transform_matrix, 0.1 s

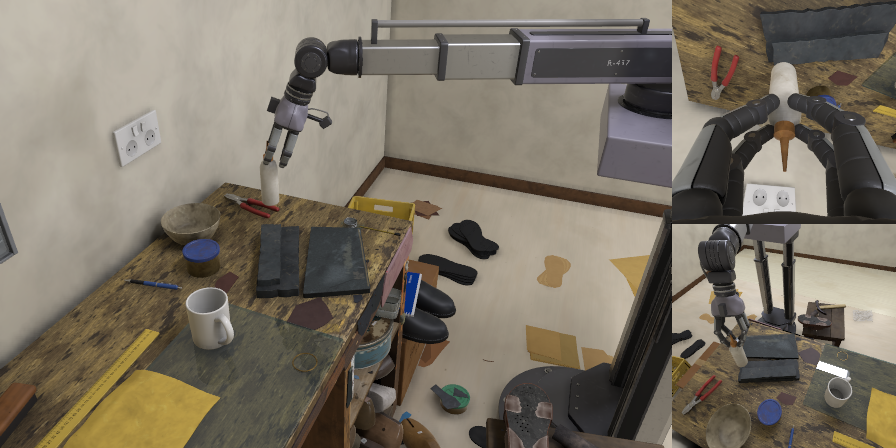R 830 334 236, 33 13 -94, -39 92 -1, 7, tips 18 -11 147, 18 12 147, -18 17 149, -18 -17 149. Camera 244 1402 822, 32 -78 -54, -93 -38 0
matrix: -0.861 -0.389 0.326 0.830 -0.366 0.921 0.132 0.334 -0.352 -0.006 -0.936 0.236; gripper: 0.007; thumb: 0.018 -0.011 0.147; index: 0.018 0.012 0.147; middle: -0.018 0.017 0.149; ring: -0.018 -0.017 0.149

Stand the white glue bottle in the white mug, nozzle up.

matrix: -0.836 -0.445 0.322 0.824 -0.414 0.896 0.162 0.387 -0.360 0.002 -0.933 0.236; thumb: 0.018 -0.012 0.147; middle: -0.018 0.001 0.144; ring: -0.018 -0.002 0.144
